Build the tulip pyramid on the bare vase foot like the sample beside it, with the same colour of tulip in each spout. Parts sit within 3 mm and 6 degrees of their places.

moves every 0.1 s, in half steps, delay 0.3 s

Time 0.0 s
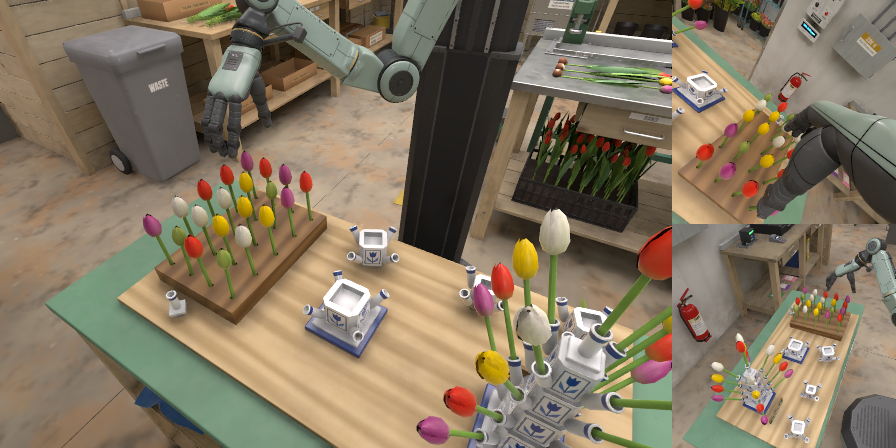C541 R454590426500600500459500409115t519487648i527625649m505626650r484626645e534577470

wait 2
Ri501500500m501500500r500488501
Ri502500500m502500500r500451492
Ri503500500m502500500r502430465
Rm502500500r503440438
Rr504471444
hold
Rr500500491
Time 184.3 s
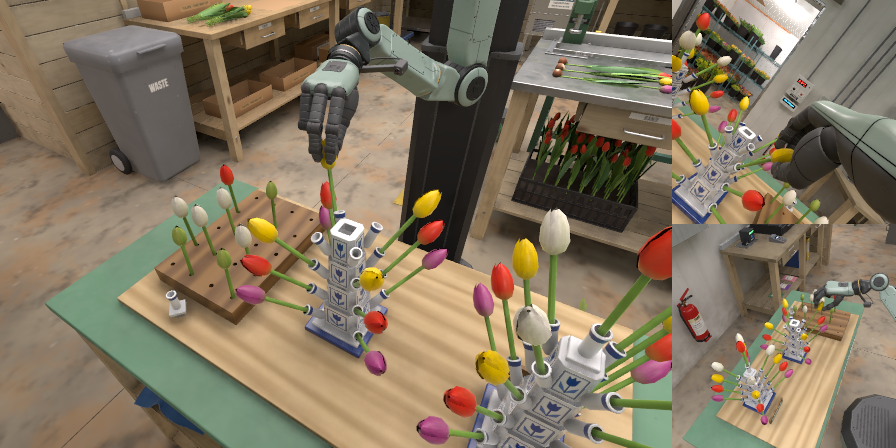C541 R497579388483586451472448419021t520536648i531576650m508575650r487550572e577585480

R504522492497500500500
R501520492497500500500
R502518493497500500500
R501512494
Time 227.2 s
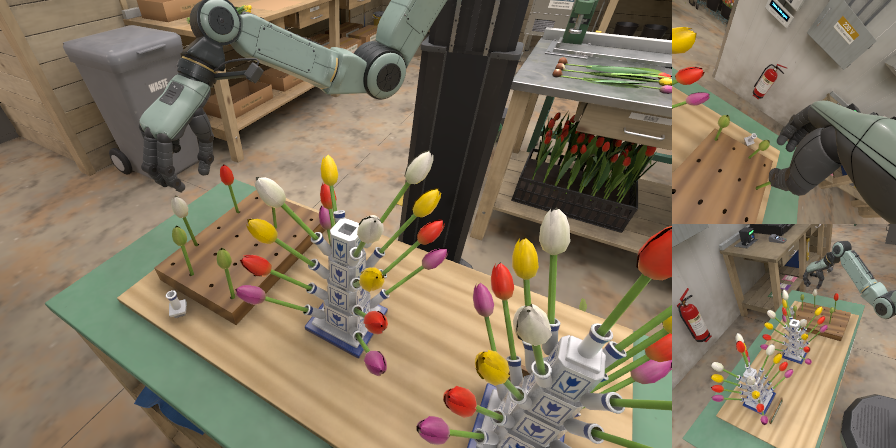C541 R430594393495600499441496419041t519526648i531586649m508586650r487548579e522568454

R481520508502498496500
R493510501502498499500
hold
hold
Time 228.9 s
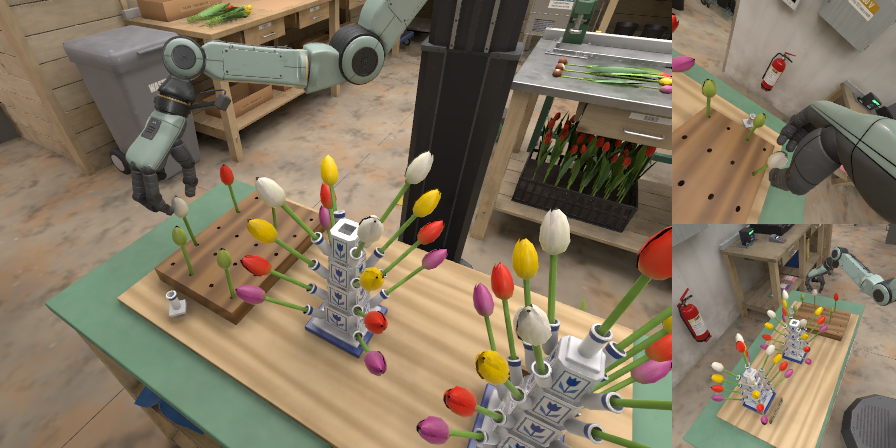C541 R419611398503600501444502417039t519527648i531586649m508585650r487548579e511560455

Rt500501500i500499500r500500501
Rt500501500i500499500m500499500r500500501
Ri500501500
Rt500503500i500498500m500496500
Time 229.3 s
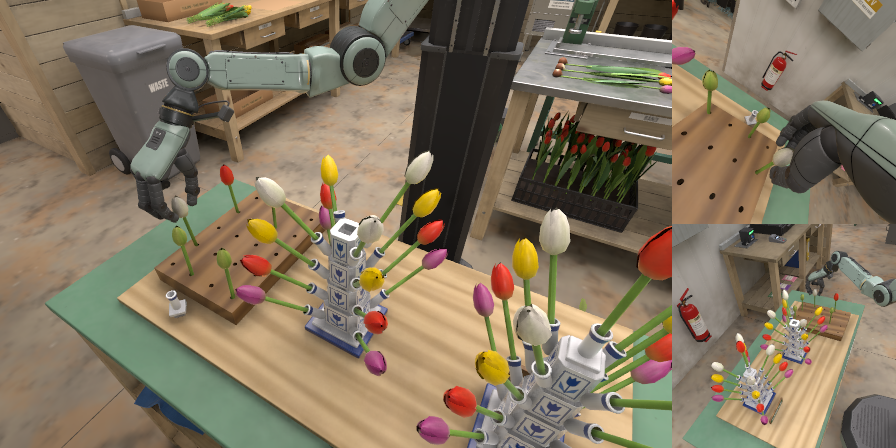C541 R419615398503600501444502417033t520530648i531584649m508582649r487548579e511561455

Ri500497500
Rt500503500m500496500
Rt500503500i500497500m500496500
Ri500497500m500496500
Rt500498500i500497500m500501500
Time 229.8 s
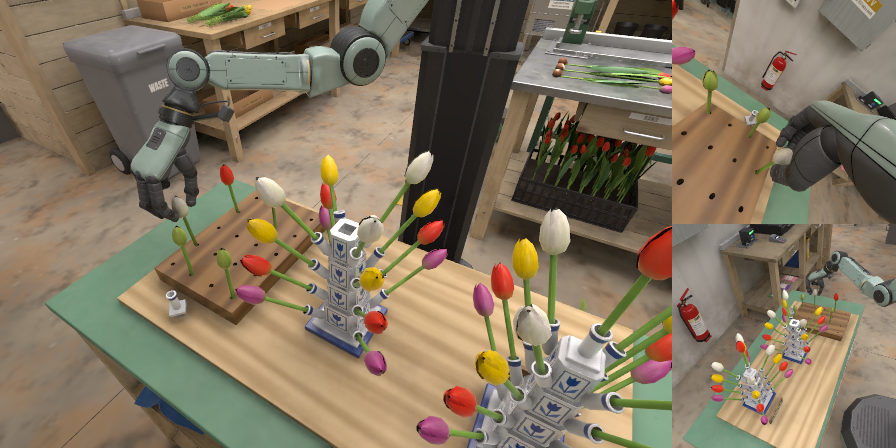C541 R419615398503600501444502417027t520533648i531581649m508579650r487548580e511561455

Ri500497501
Ri500497501
Ri500496500
Ri500494499
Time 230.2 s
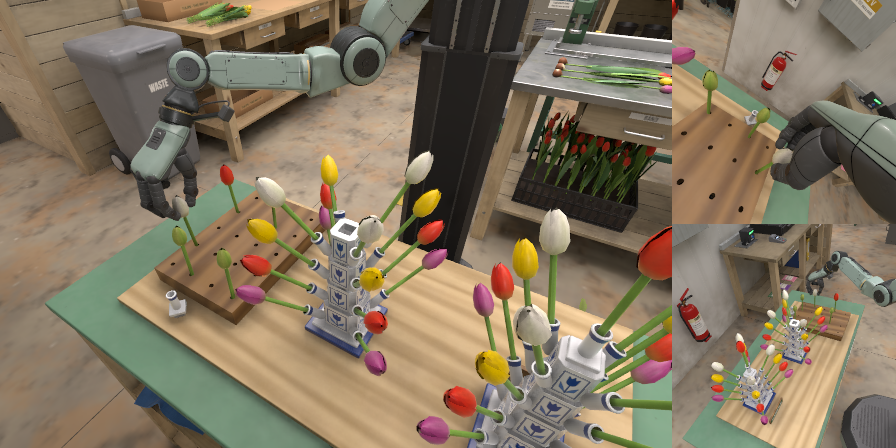C541 R419615398503600501444502417024t520534649i531577649m508577650r487548580e511561455

Ri500494500
Ri500495500
Rt500504500i500500499m500499500r500500499
Rt500506499m500498499r500500497
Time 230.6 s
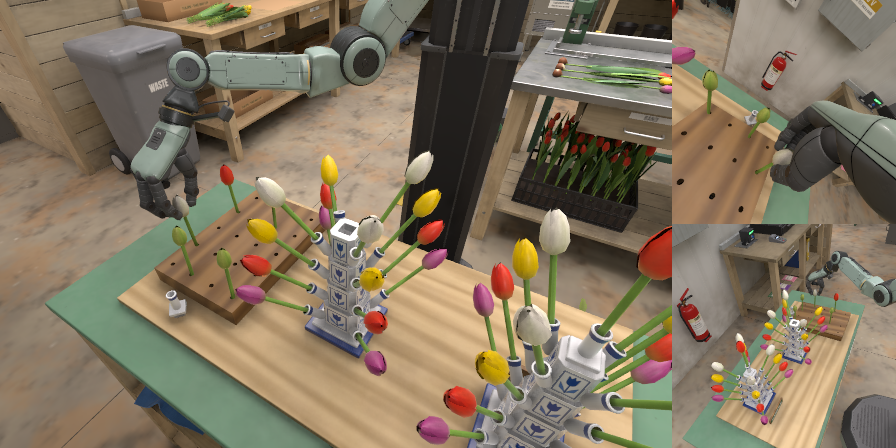C541 R419615398503600501444502417025t520532648i531573650m508578650r487548580e511561455

Rt501507499i500500499m500497499r500500496
Rt501504500i499498500
Ri499497500m500498500r500501497
hold
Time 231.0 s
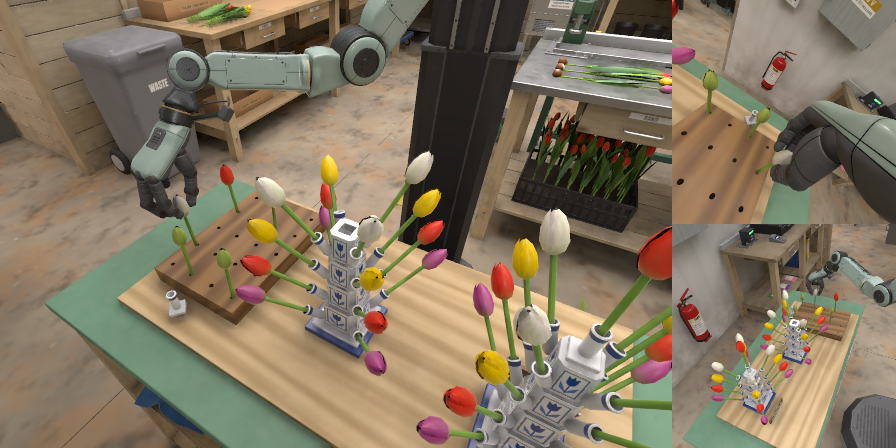C541 R419615398503600501444502417023t519533649i531572650m508577650r487549579e511561455

R500494500t500503499r500501498
R500484500
R500468500
R500452500
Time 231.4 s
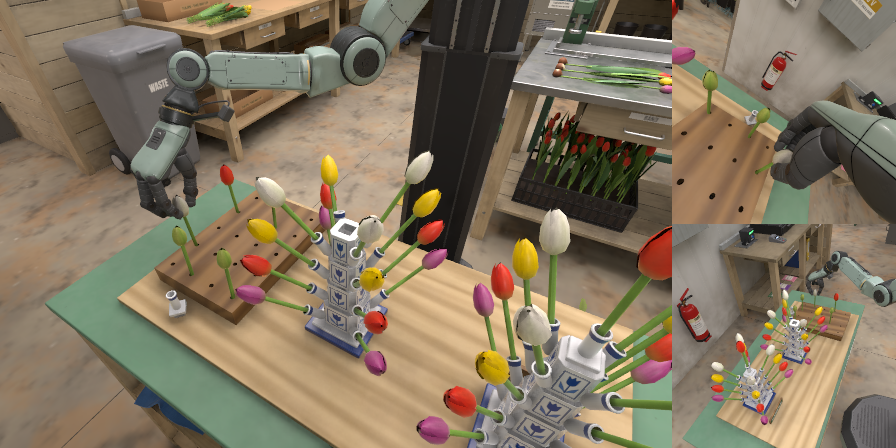C541 R419615398503600501444502417021t520534649i531572650m508576650r487549574e511561455

R502448499
R503456497498498501500
R516464497496498501500
R533466496493498501500
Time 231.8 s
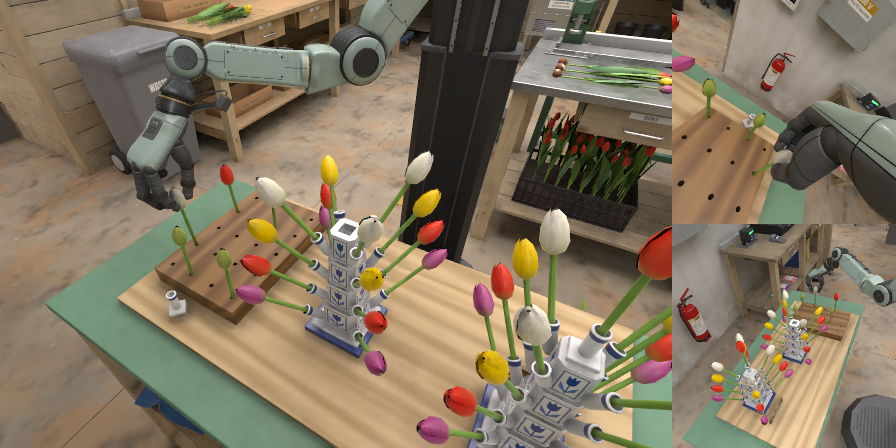C541 R419609398502600500444502417021t519534649i531572650m508576650r487550574e511560455

R556462493493498501500
R575454490491498502500t501504499i500497499m500498499r500500499
R586448489490496503500t501505499i500496499
R592446486488494502500r500500498
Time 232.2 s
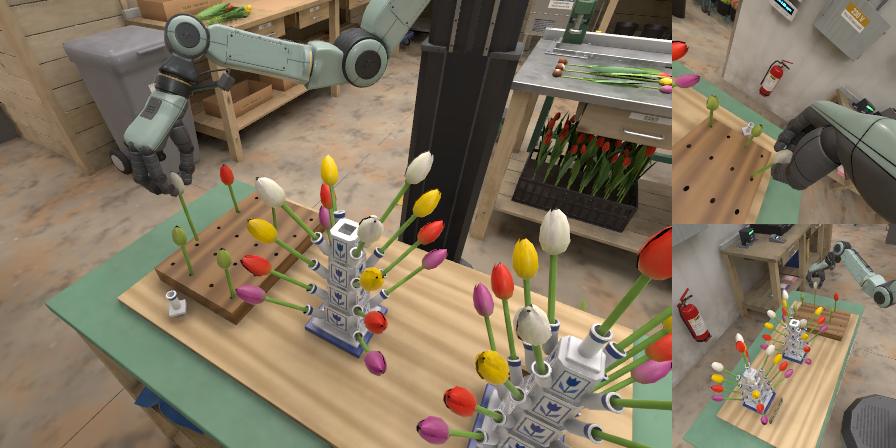C541 R422600398501600497445498417021t519534648i530572650m508576650r487550574e513563456

R592444486487492500500
R592444486486486499500i499497499m500498500
R592444486483482496500
R591444488482478494500
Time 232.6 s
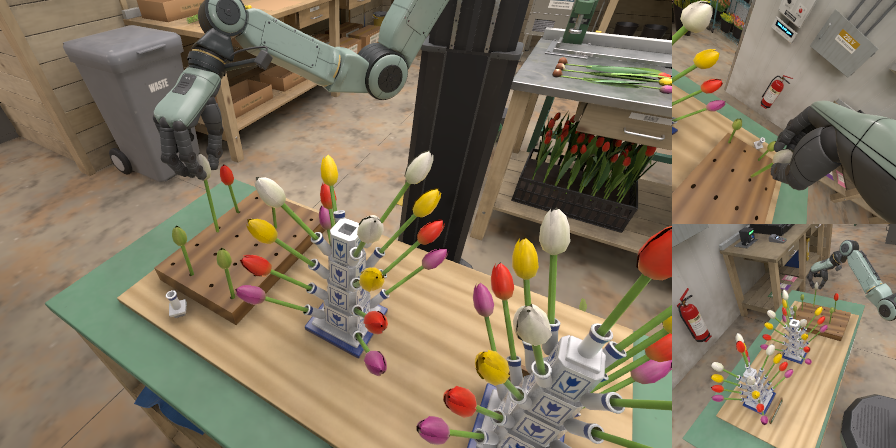C541 R440588395498599490447490416020t520535648i531571650m508576649r487550572e525571459

R591444488481476492500
R589444486479476494500
R591446485479480494500
R595450484482484494500
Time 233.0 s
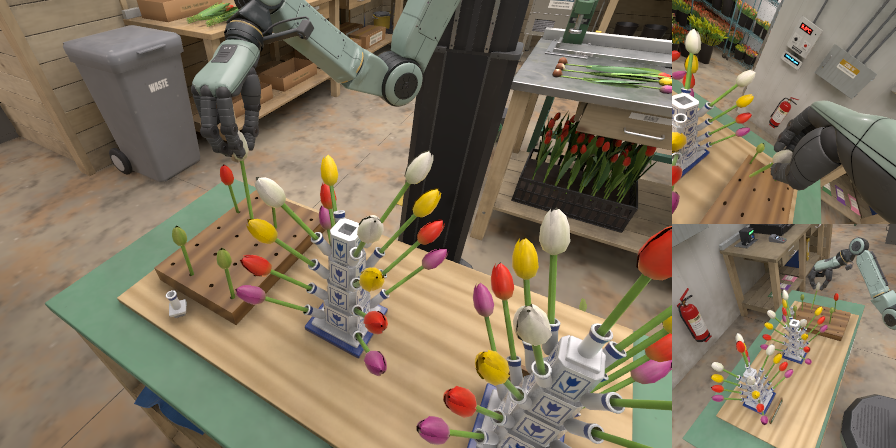C541 R461576392501597478458480412019t520535648i531571650m508575650r487550571e534575461

R593454483483488496500
R583460484485494497500
R564470486487496497500
R539484491490496498500
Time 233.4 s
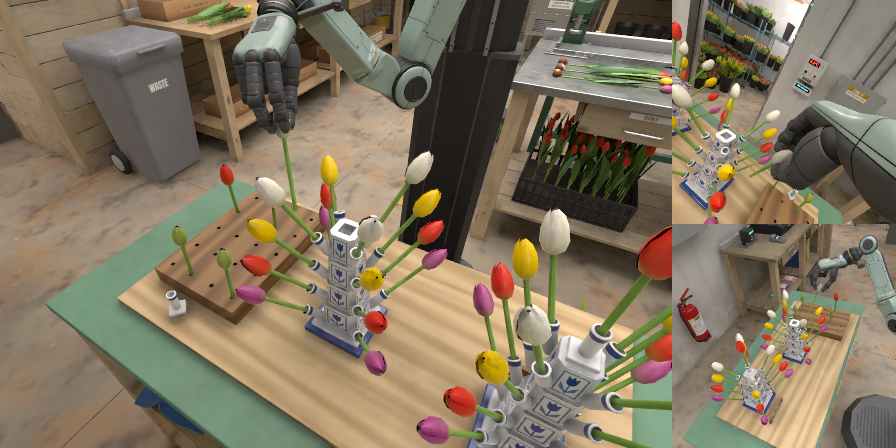C541 R481564388508593465470468410019t520535648i531571650m508575650r487550571e540578463

R519494495493496498500t500504499
R507498496i500498500m500499500
Rr500500501
Ri500498499
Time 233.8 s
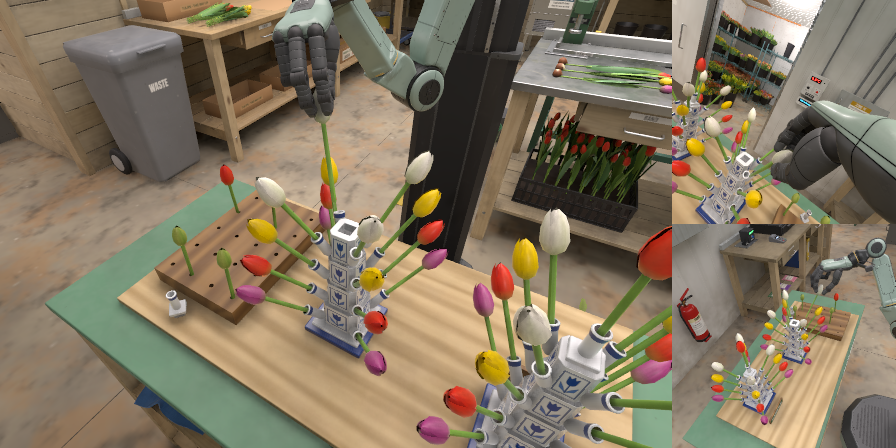C541 R496557385510589456472460412019t520535648i531571650m508575650r487550571e547580465

Rt500503500
hold
R500500500498500501500
hold
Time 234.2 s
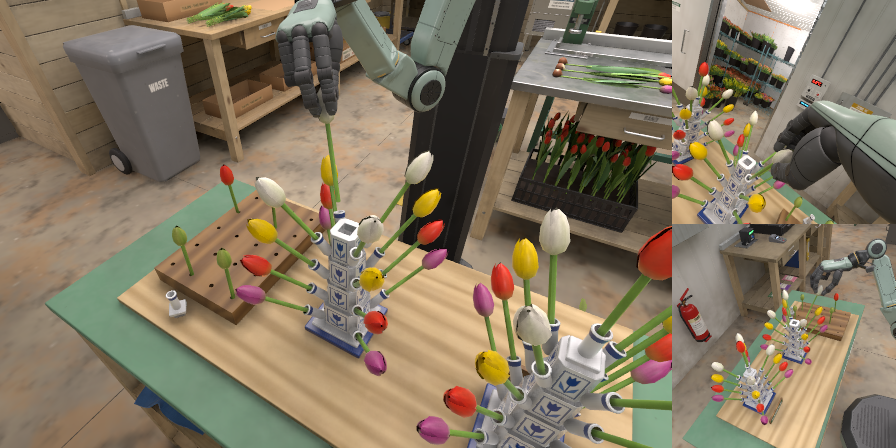C541 R497557385511589455473459413019t519535648i531571650m508575650r487550572e547581465

hold
R500500500
hold
R500502500501500502500
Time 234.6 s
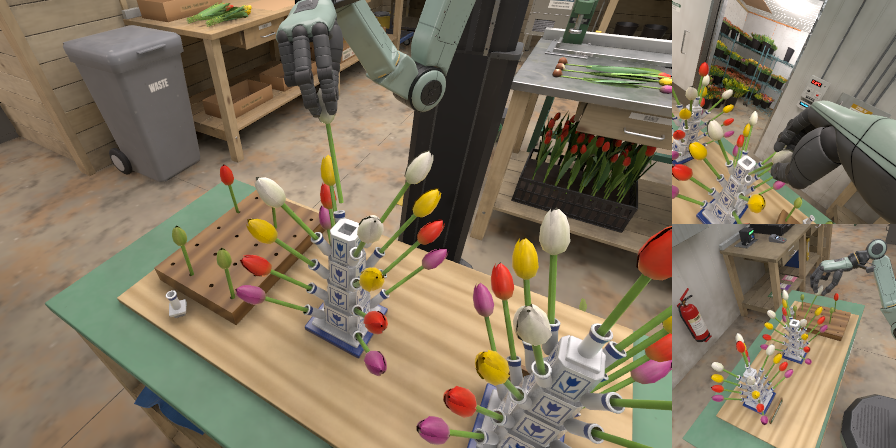C541 R497557385511588455473458413019t519535649i531571650m508575650r487550572e548581465

R503502497504502502500
R505502496505502503500
R505502493506502508500
R505506493506502508500
R505512493
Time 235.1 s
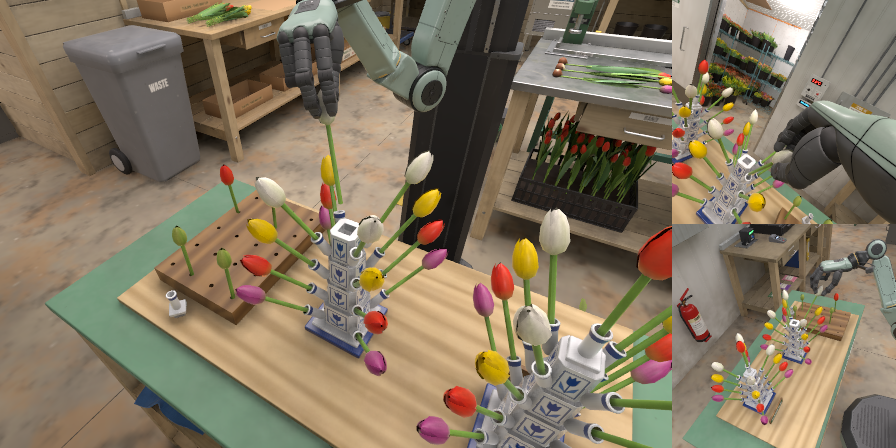C541 R497557385509589456473460412019t519535649i531571650m508575650r487550572e548581465

R502514493
R502514493
R502514493
R502514493
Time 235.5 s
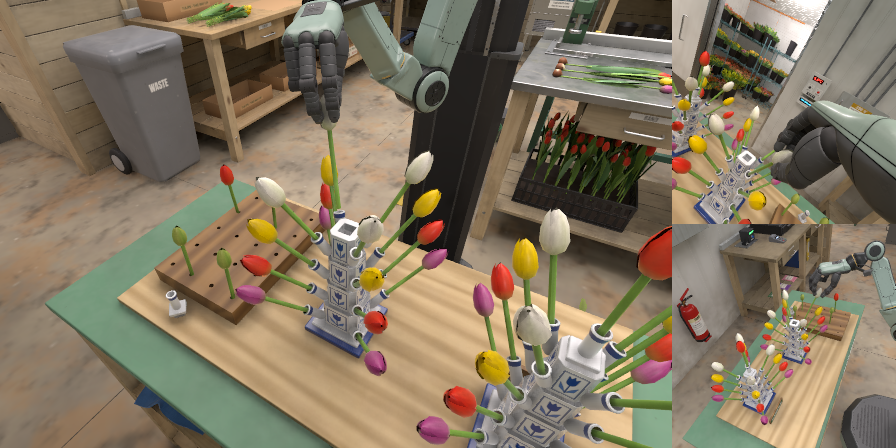C541 R498559383505591459474462411019t519535649i531571650m508575650r487550572e549581464

R502510496t501504499m500499499r500500501
hold
R500500500
hold
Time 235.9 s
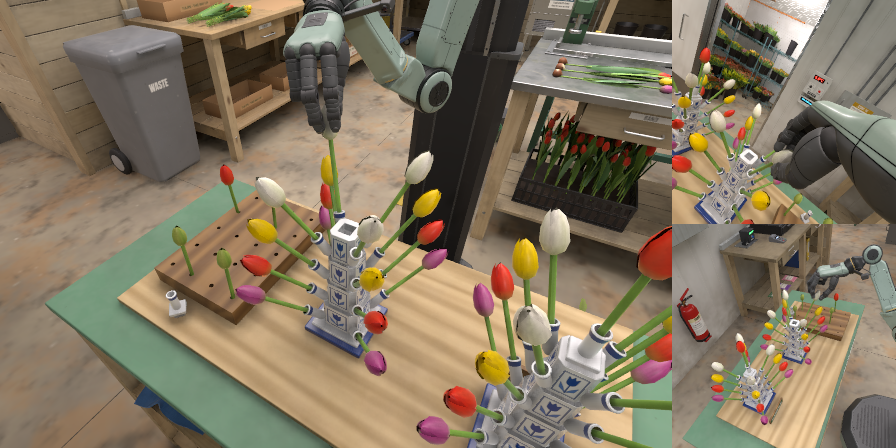C541 R498562382505591459474462411019t519535649i531571650m508575650r487550572e551581465

hold
R500506497
R502514496499500498500
R501520494497500500500
R501524494497500500500
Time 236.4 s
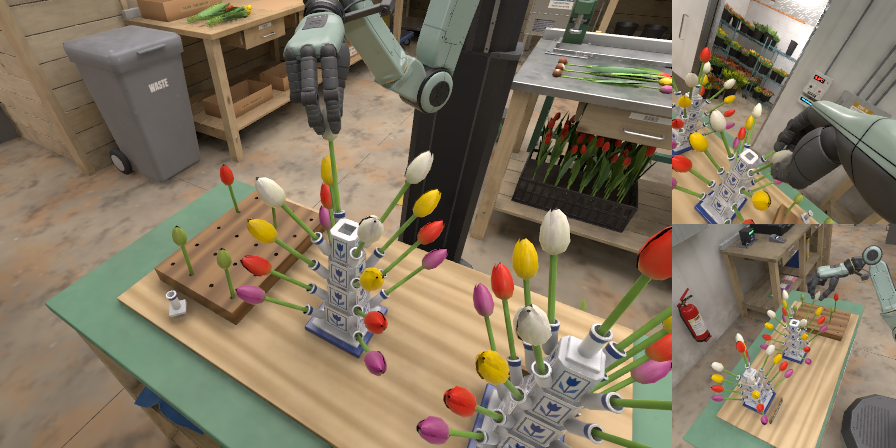C541 R498562382505591459474462411019t520535649i531571650m508576650r487550573e552582465

R503522495497500500500
R503518495497500500500
R502512496
R500510497t501503500i499498500
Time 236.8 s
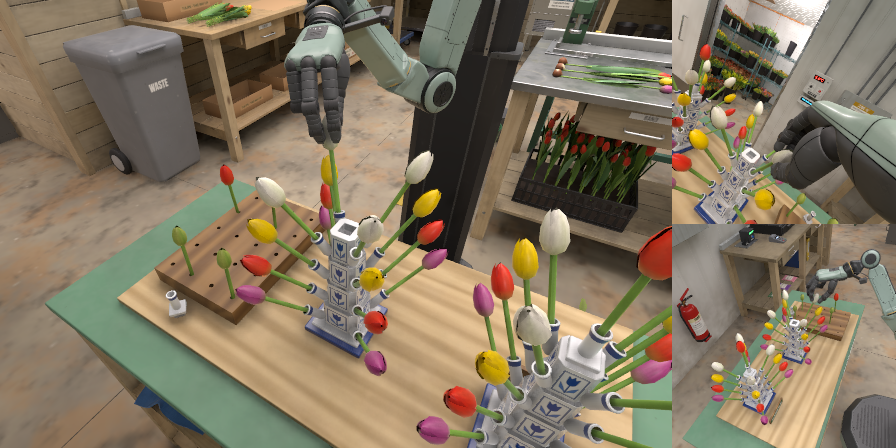C541 R498567381506590458474461412019t520535649i531571650m508576650r487550573e554582467

Rt500501500i500499500m500499500
R500502500499500498500t500499500i500501500m500501500
hold
Rt500499500i500501500m500502500
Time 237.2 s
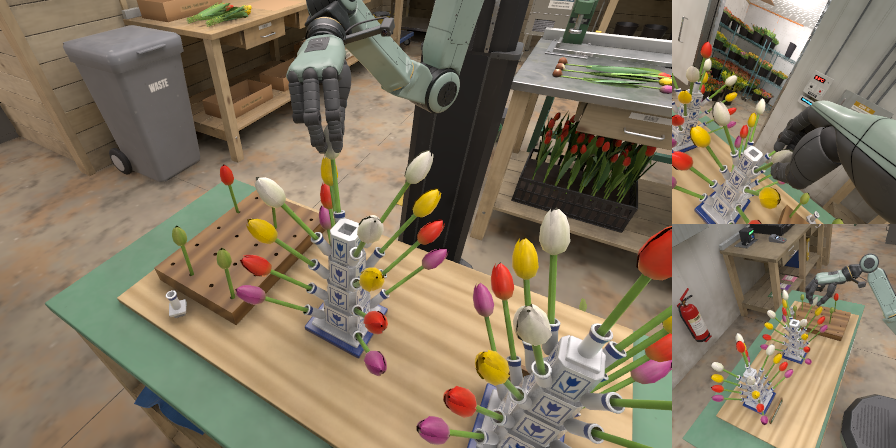C541 R499570380506590457474459412019t520535649i531571650m508575649r487550573e557583468

Rt500499500i500502500
Rt500497500i500504500m500503500
Rt500496500i500504500m500504500
Rt500497500i500504500m500503500r500500501
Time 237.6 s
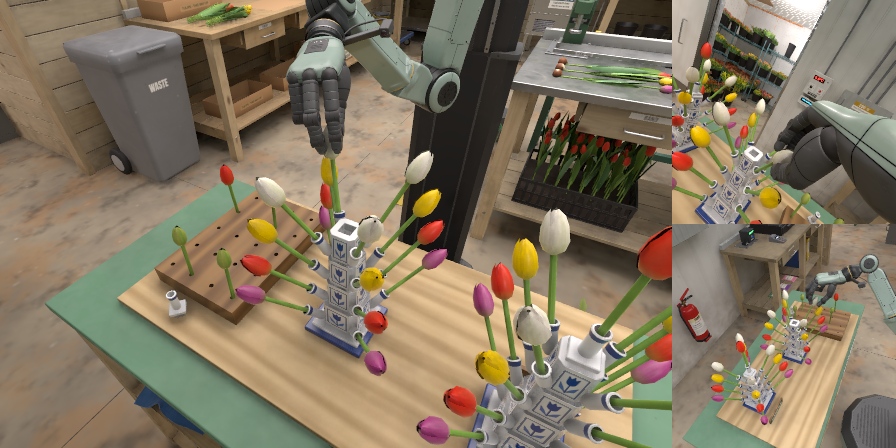C541 R499570380507590456473459413022t519533649i531572650m508577650r487550573e557583468

Rt500500499i500505500m500501500r500499504
Rt500501500r500499505
Rr500499504
Rt500501500r500500503
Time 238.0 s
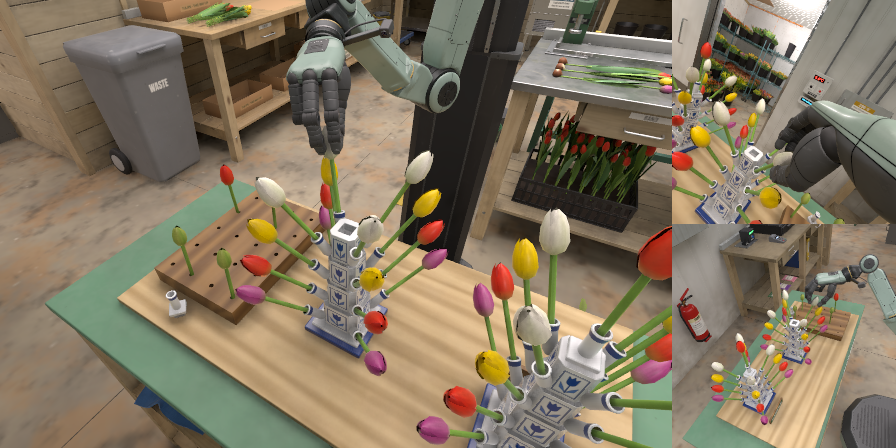C541 R499570380507590456473459413030t519530649i531577650m508581650r487550574e557583468

hold
Rr500500501
R500498500t500498500i500502500m500502500
R499490506t500495500i500506500m500506500
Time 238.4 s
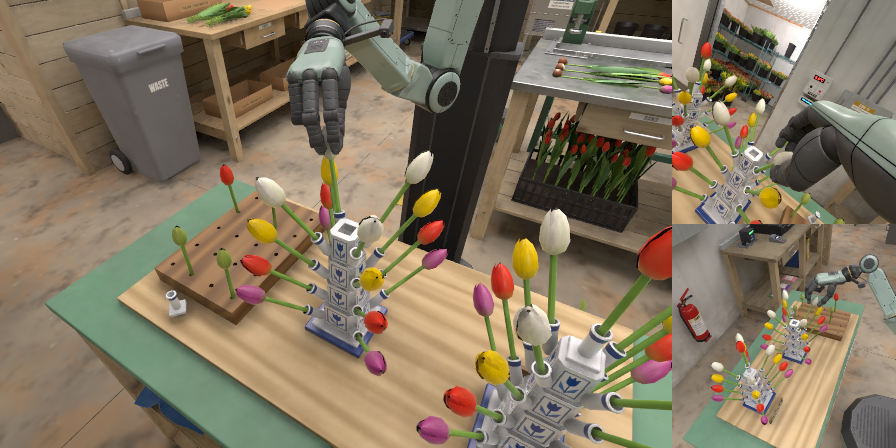C541 R499570380507590456473459413030t519531649i531580650m508580650r487549579e557583468

R497480513t500494500
R495466519
R493458524501502502500t500501500i500499500m500499500
R485470520504506502500
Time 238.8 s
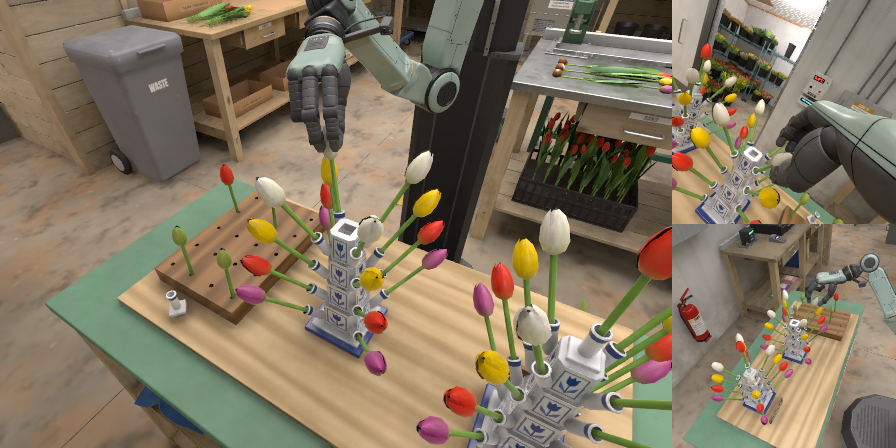C541 R498568380507590456473459413037t519529649i531584650m508584650r487549580e556583468

R473492514510510502500m500498500
R448516506515516503500
R425534500520520502500
R412544487523522499500
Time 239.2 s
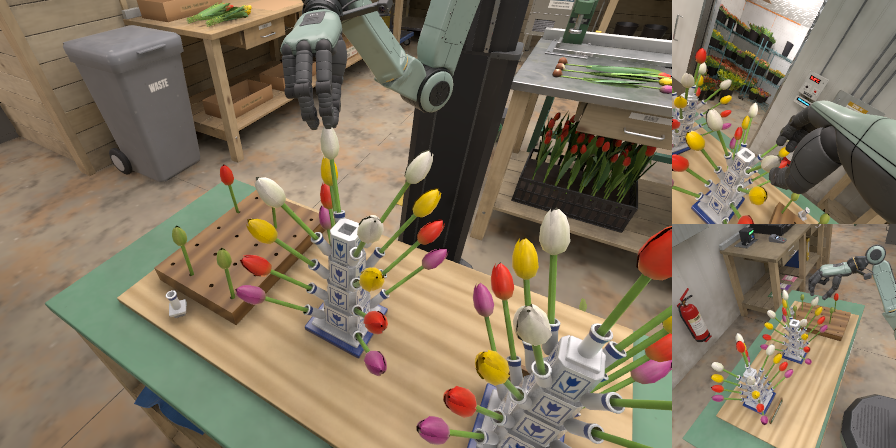C541 R496562385504591458471461413038t520528649i531584650m508585650r487549580e552582467

R407548475524524498500
R408550464525524495500
R413550455523524494500
R417548446522526495500
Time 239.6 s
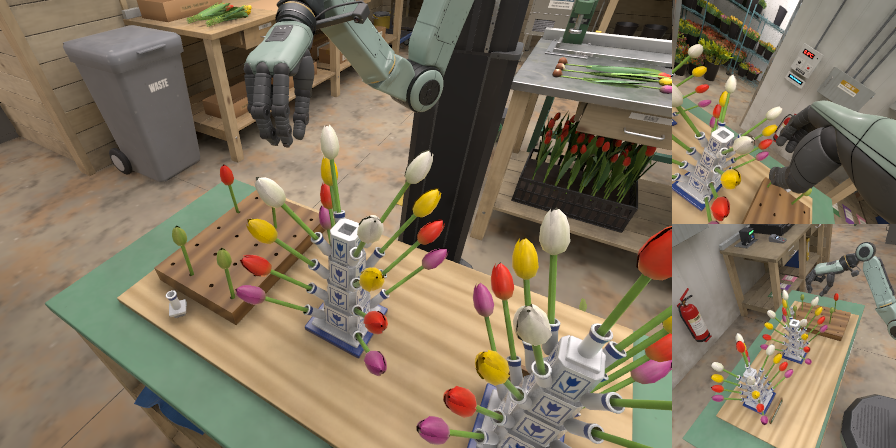C541 R479569384499596472458474413037t520528649i531584650m508584650r487549580e545580462

R419548445519528495500
R420550444517526496500
R423550447516524497500
R425548453514524501500
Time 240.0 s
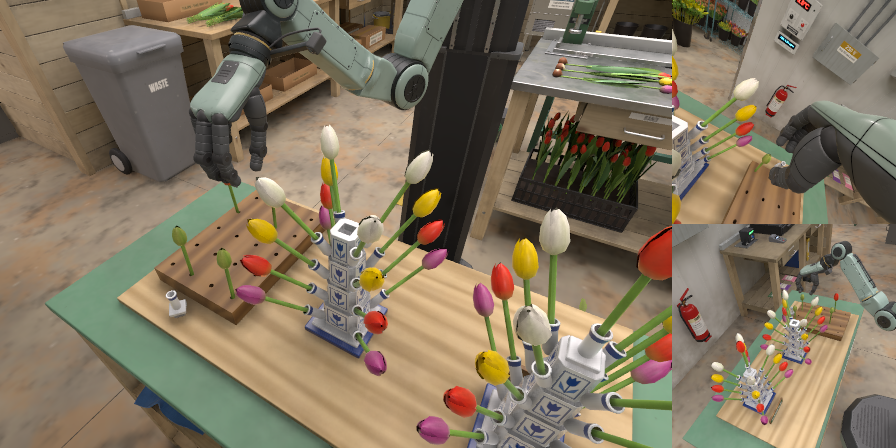C541 R460581375501599489441492420037t520528649i531584650m508584650r487549580e534573451

R427548459511524504500
R428546466508522506500
R430546472508520509500
R433546478509520511500
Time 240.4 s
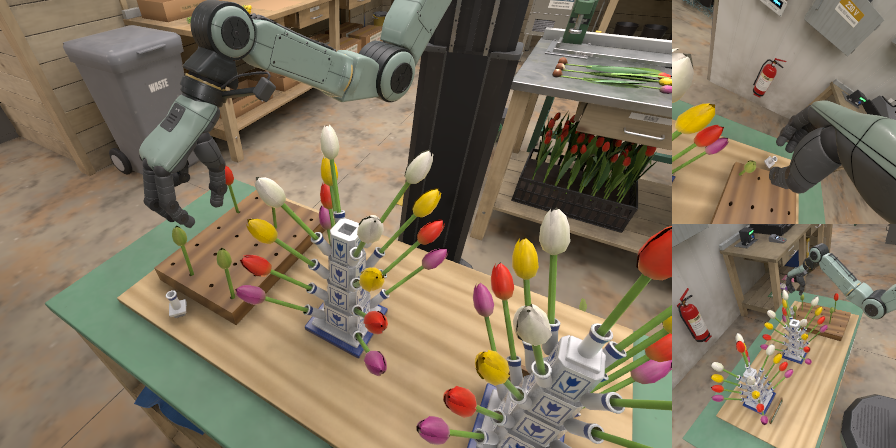C541 R443592365504600501427503432037t520528649i531584650m508584650r487549580e524564440

R436544482507518512500
R443540487507518512500
R462530495506514511500
R482516497504508507500
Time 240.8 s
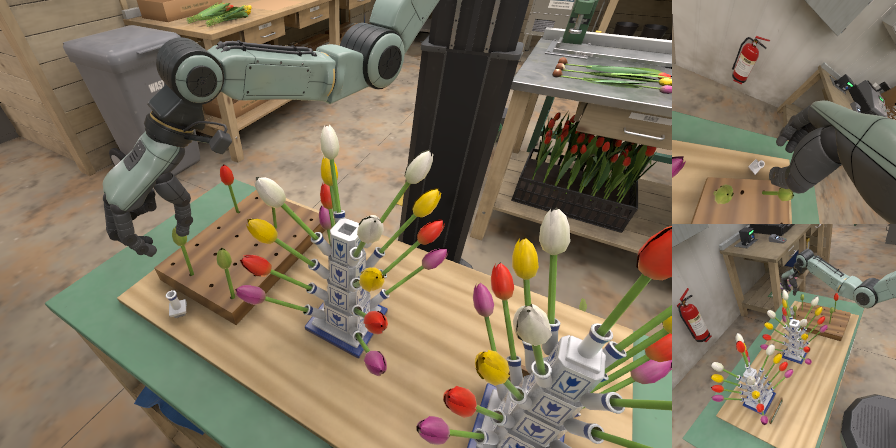C541 R427602359500600508417504444037t520528649i531584650m508584650r487549580e517554431

R496508498503504503500
R499500498
R500500500
hold
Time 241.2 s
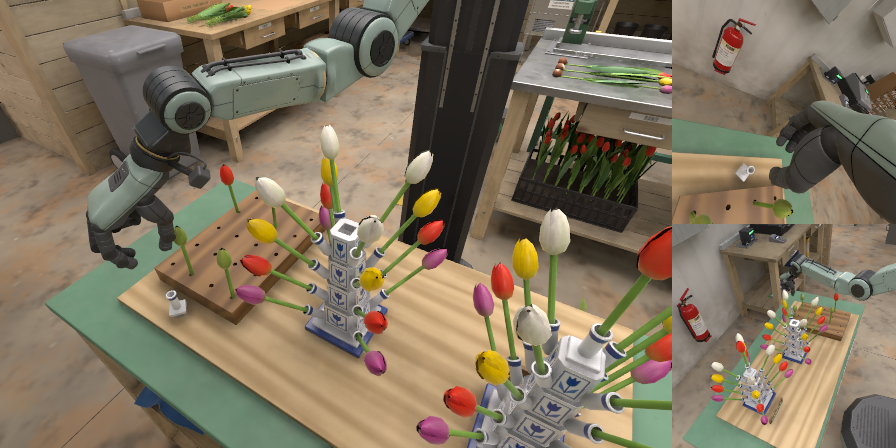C541 R420607358495599513412502452037t520528649i531584650m508584650r487549580e512546426

hold
hold
hold
R500502500
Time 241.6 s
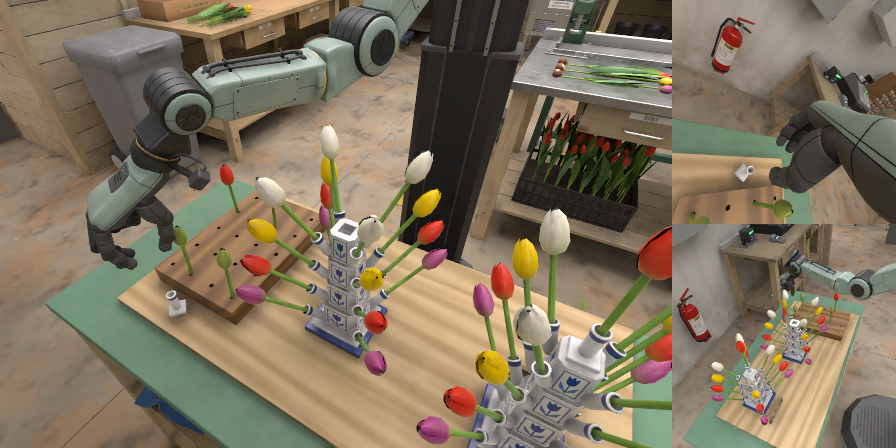C541 R420607358495599513412502452037t520528649i531584650m508584650r487549580e512546426

R500514500e500514500
R500530500e500532500
R500544500e500542500
R499552498e500542500
R500552500e500542500
R500542500e501542502
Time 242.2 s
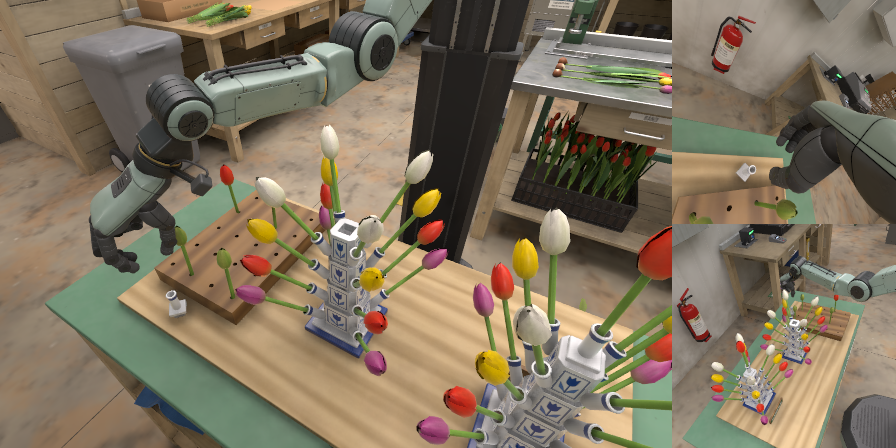C541 R420611359495599513412502452037t520528649i531584650m508584650r487549580e512549426

R500538500e501542502
R500538500e500542500
R500538500e501542502
R500530500e503542500
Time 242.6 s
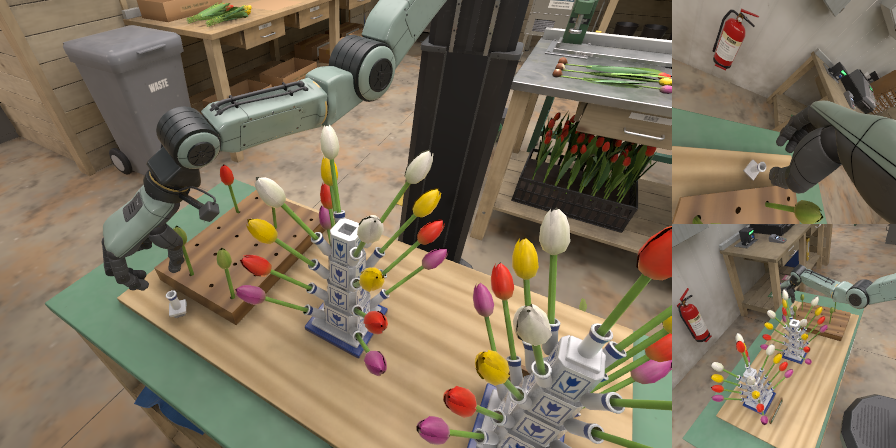C541 R420622358495599513412502452037t520528649i531584650m508584650r487549580e512559426

R500516500e503530500
Re500510500
hold
hold
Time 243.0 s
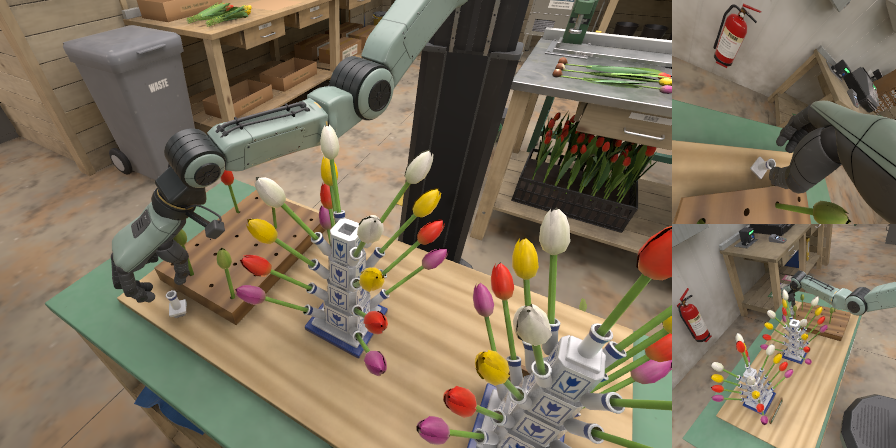C541 R420630358495599513412502452037t520528649i531584650m508584650r487549580e512568426

hold
R500512500
R500522503
R498532504500502500500
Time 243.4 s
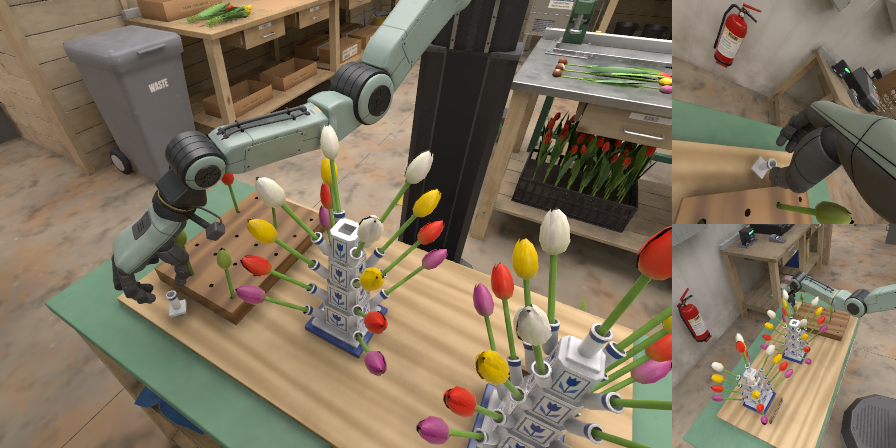C541 R420630358495599513412502452037t520528649i531584650m508584650r487549580e512569426

R498538504t500501500i500498500m500499500
R500538503t500504500i500495500m500496500
R500534503m500496500
R498526501t500504500i500496500m500496500
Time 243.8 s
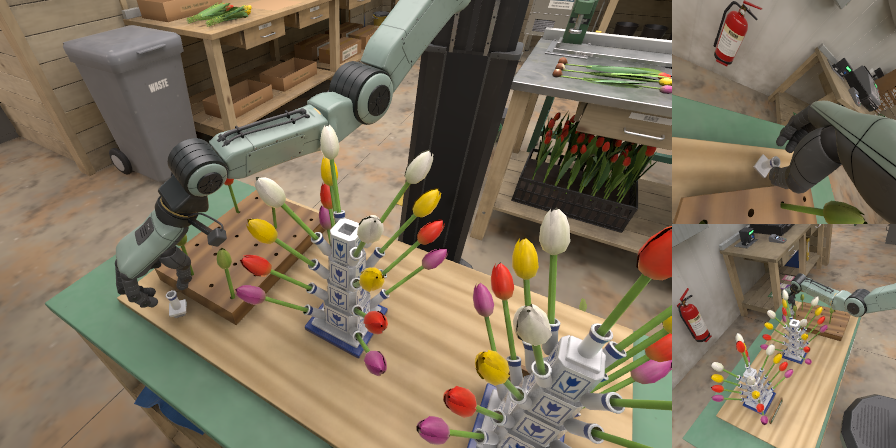C541 R420634359495599513412502452037t520528649i531584650m508584650r487549580e512569426

R500518500500500503500t500501500i500499500m500499500
R500508500t500505499i499497499m500498499r500500498
R501502502500500500500t500502500i500499500m500498500r500499500
Rt500502500i500499500m500499500r499500500
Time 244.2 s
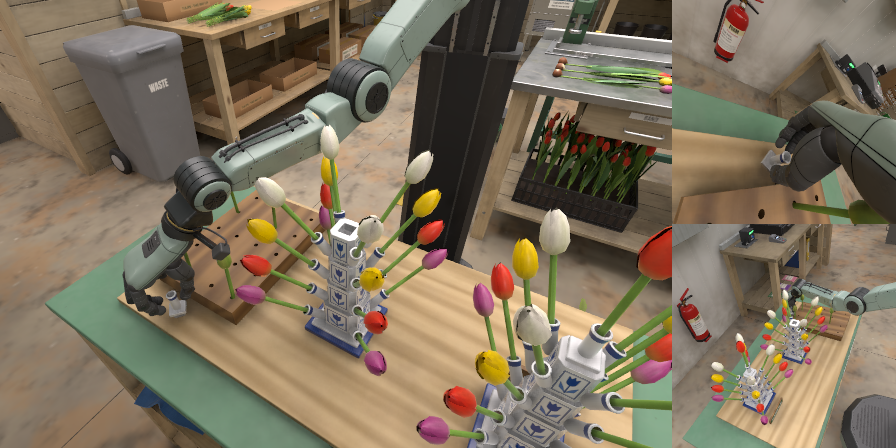C541 R419642359495599513412502453028t520532649i531579650m508580650r487549580e511567425

Rt500499501i500501501m500501501r500500501
Rt500502500i500497500m500497500
Rt500504500i500495500m500496500
Rt500505500i500494500m500495500
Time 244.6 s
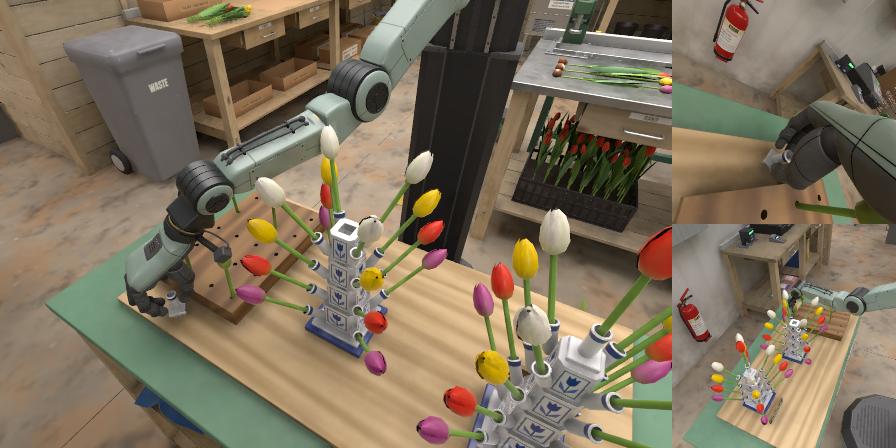C541 R419643360495599513412501453024t520535649i531578650m508578649r486548579e511567425

Rt500504500i500495500m500496500
Rt500504500i500495500m500496500
Rt500504500i500494500m500495500
Rt500502500i500494500m500496500
Rt500499500i500500499m500495500
